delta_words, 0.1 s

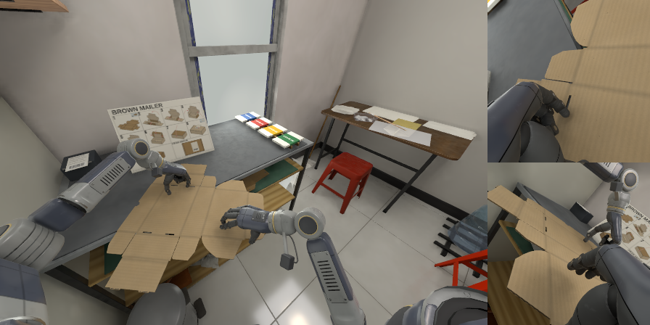R -21 504 274, -41 90 14, -85 -44 28, 93, tips 15 -8 124, 21 99 126, 4 101 126, -13 102 122, -28 101 104. L -271 504 468, -11 99 -10, -74 -15 -65, 41, tips 15 -8 124, 15 -84 125, 6 -44 74, -10 -40 66, -21 -39 60. Base. Camera 1353, 0 62 79, 100 0 0

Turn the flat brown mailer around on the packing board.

R right 20 away 29 cw 6 open 1t499499500i500502499m500500500l500500500 L left 1 down 4 tipnear 1 tipleft 1 open 1t500500500i501499500m500500501r500500500l500499500
